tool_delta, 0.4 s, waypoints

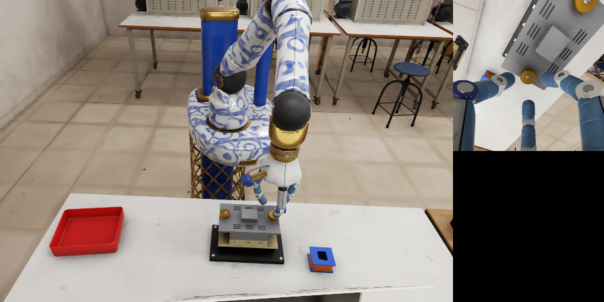R 130 539 529, 0 100 2, -3 -2 100, 39, tips 0 -27 147, 24 13 147, -24 14 147. Base. Camera 703, 2 59 81, 100 -3 0

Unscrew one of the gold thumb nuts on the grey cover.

R499501523501501501501t500501500i499500500m501499500 B500500500
